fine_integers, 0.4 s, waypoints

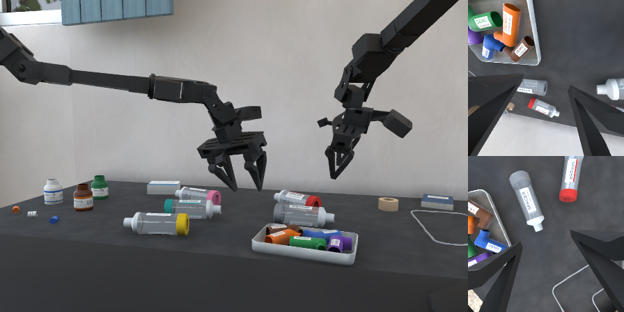R 459 -273 937, 30 14 -94, 95 -18 27, 66. L 385 -90 905, 31 -32 -90, 45 88 -16, 62. Camera -369 -242 1060, 97 23 -12, 23 -97 1
45948,-27280,93672,23018,19507,4975,6600,38513,-9017,90479,5972,26710,-3581,6233

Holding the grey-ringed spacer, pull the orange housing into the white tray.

45927,-27262,93607,23023,19511,5003,6600,44460,-2385,92805,4254,27653,-3890,6600
